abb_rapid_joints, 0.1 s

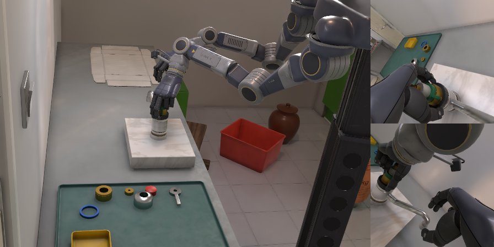R joints 70 46 -78 94 71 -49 -30, 548 -209 201, 27 21 -94, 74 57 34, 46, tips 15 17 124, 24 77 125, 7 77 125, -10 40 66, -21 39 60. L joints -51 57 29 41 -61 -101 98, 535 -38 149, 0 0 -100, -33 -94 0, 52, tips 14 -13 124, 24 -80 125, 6 -80 126, -10 -42 57, -22 -41 51. Torso joints 694. Base. Camera 375 1434 884, 4 -89 -46, -99 -11 11
T_ROB_R: MoveAbsJ [69.6,46.3,-78.0,94.2,71.2,-49.3,-29.7], vmax, fine, tool0;
T_ROB_R: g_MoveTo 45.6;
T_ROB_R: Set_thumb [15.1,16.6,124.0];
T_ROB_R: Set_index [23.6,77.0,125.2];
T_ROB_R: Set_middle [6.5,77.3,125.3];
T_ROB_R: Set_ring [-9.8,40.4,66.1];
T_ROB_R: Set_little [-21.1,39.0,59.7];
T_ROB_L: MoveAbsJ [-51.1,57.3,29.1,40.7,-60.9,-101.1,98.3], vmax, fine, tool0;
T_ROB_L: g_MoveTo 52.1;
T_ROB_L: Set_thumb [14.3,-13.0,124.4];
T_ROB_L: Set_index [24.0,-80.3,125.5];
T_ROB_L: Set_middle [5.7,-80.0,125.6];
T_ROB_L: Set_ring [-9.9,-41.5,56.5];
T_ROB_L: Set_little [-21.9,-41.2,51.3];
Set_torso [693.9];
Set_base [0.0,0.0,0.0];

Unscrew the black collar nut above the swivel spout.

T_ROB_R: g_MoveTo 45.8;
T_ROB_R: Set_thumb [15.1,15.7,124.4];
T_ROB_R: Set_index [23.3,77.1,125.3];
T_ROB_R: Set_middle [6.5,77.1,125.3];
T_ROB_R: Set_ring [-9.9,40.5,66.6];
T_ROB_R: Set_little [-20.8,38.7,60.2];
T_ROB_L: MoveAbsJ [-53.5,50.1,26.9,53.4,-57.7,-95.9,81.9], vmax, fine, tool0;
T_ROB_L: g_MoveTo 56.9;
T_ROB_L: Set_thumb [15.0,-10.6,124.3];
T_ROB_L: Set_index [24.0,-83.7,125.5];
T_ROB_L: Set_middle [5.7,-83.4,125.6];
T_ROB_L: Set_ring [-10.4,-41.8,56.5];
T_ROB_L: Set_little [-21.4,-41.2,51.4];
Set_base [0.0,-0.2,0.0];
